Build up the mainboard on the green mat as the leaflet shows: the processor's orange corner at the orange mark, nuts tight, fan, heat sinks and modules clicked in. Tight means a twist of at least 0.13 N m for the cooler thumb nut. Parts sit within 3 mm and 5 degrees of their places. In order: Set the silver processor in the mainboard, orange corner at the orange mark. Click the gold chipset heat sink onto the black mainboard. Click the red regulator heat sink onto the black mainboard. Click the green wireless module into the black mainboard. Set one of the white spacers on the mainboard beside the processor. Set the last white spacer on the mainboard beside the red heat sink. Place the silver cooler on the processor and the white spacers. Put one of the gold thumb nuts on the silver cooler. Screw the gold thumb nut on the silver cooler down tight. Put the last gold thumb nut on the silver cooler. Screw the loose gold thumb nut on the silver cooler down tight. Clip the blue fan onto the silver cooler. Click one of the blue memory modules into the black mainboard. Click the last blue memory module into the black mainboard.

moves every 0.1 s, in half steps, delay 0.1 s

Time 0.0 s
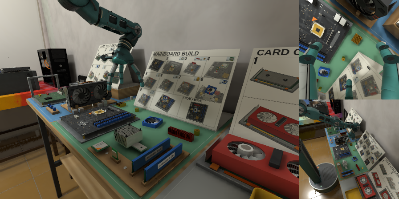C517 R471536426500600500566500576148t500416653i573542653m427542653e438453398

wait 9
R502500500500498500500
R512498501504488500500t500506500i495497500m505497500
R524494501510478499500t500512500i490494500m510494500
R534492498512468499500t500511500i490494500m510494500
R537490492512464499500t500509500i491495500m509495500
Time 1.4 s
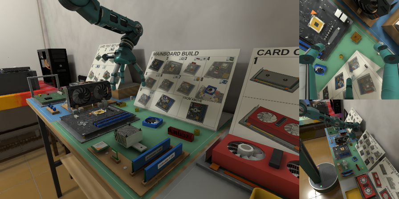C517 R474535427500600505557496582134t500424653i565538653m435538653e439453397

R537486486510460499500t500506500i491495500m509495500
R532488478506458501500t500505500i491495500m509495500
R527488471502458504500t500505500i491495500m509495500
R526486463500458504500t500507500i491495500m509495500
R525484453498460504500t500508500i490495500m509495500
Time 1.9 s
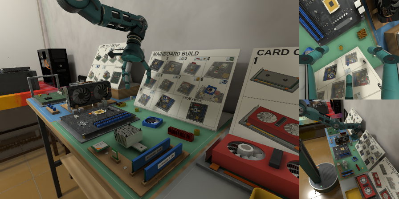C517 R483532421495599510523491597108t500434653i553530653m447530653e440456393

R524484443494460505500t500508500i490494500m510494500
R522484433493462505500t500508500i490494500m510494500
R522484427491466505500t500508500i490494495m510494496
R518486426491474505500t500508500i490494490m510494490
R515490424490480503500t500508500i490494486m510494487
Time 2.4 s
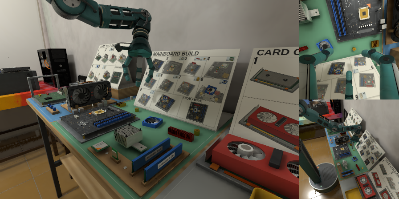C517 R489528405488599502490496599076t500447653i537521650m462522651e439462385

R511494420490488503500t500511494i496498493m504498493
R505500421492494503500t500512490i496498493m503498493
R497508420494500501500t500512488m502499496
R493514420494504499500t500506493
R487520423494508499500t500503495
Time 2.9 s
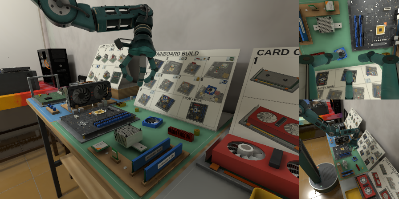C517 R490527386486599496483502598053t500462644i529517638m471517638e437470375

R483524425494512499500t500502497
R476528428496516498500t500503500i498499500m502499499
R470530433498516498500t500504501i493496497m508496496
R466534435500520498500t500500499i501500500m499500500
R464536436500524496500t500500497m498501501
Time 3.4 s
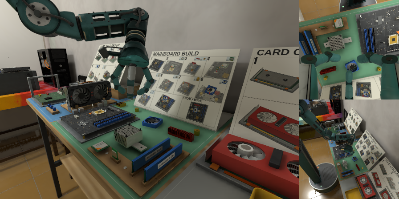C517 R484535364487599494495506600042t500468640i525514636m475514635e430478365

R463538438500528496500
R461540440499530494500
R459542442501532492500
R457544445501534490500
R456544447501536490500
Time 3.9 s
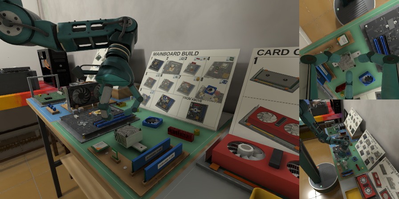C517 R474545349491600498523504597048t500468637i528516637m472516637e420484356

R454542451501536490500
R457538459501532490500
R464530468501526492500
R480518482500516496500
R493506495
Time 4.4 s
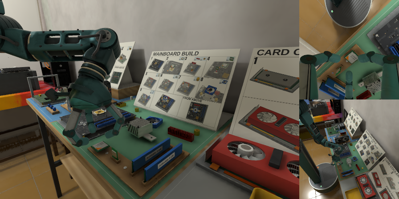C517 R464555338499600500549500587048t500468637i528516637m472516637e408488350

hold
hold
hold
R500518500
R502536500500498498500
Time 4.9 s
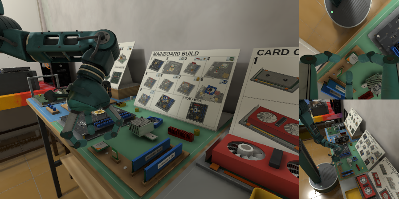C517 R464555338500600500550500587048t500468637i528516637m472516637e407488350

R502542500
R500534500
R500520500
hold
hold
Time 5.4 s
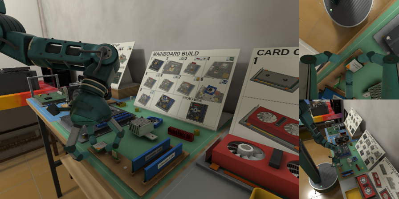C517 R464564337500600500549500587048t500468637i528516637m472516637e409488350

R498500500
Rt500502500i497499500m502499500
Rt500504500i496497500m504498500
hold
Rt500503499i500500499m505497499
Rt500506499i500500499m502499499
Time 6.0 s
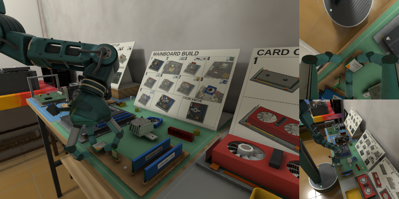C517 R464564338500600500549500587043t500471637i527516637m474515637e409488350

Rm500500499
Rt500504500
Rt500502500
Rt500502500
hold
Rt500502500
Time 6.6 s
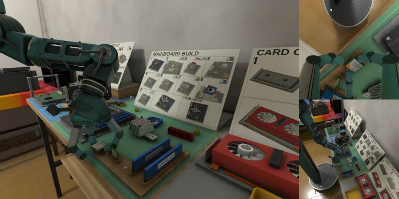C517 R464564338500600500549500587038t500478636i528516637m475514636e409488350

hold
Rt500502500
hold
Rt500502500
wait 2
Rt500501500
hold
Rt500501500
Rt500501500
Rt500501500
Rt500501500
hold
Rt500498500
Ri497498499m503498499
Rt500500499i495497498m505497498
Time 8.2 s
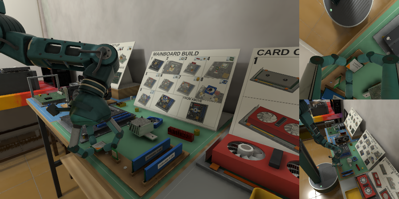C517 R464564337500600500549500587035t500483636i528516637m475514636e409488350

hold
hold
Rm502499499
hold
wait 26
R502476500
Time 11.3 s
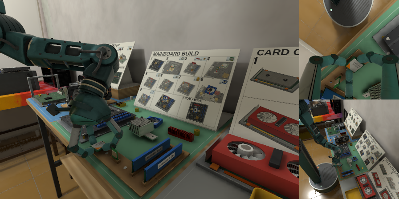C517 R464564338500600500549500587033t500483635i527516636m478513635e409488350

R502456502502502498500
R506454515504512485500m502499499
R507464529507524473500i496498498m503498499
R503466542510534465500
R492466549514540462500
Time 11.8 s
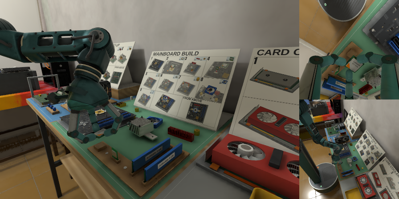C517 R466554342514599502559490580031t500483635i525515636m478513635e403489350

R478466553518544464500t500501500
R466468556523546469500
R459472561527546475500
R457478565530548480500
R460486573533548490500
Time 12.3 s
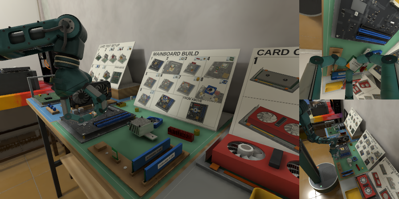C517 R459546357544590507578458547030t500484635i525515636m478513635e385491349

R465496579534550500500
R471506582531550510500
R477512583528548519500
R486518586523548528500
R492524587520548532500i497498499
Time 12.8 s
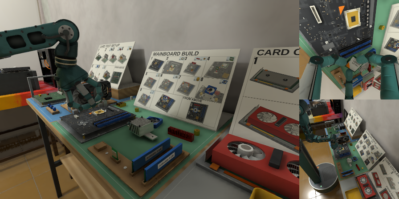C517 R451546378543590510590458496029t500484635i524514635m479512635e380491347

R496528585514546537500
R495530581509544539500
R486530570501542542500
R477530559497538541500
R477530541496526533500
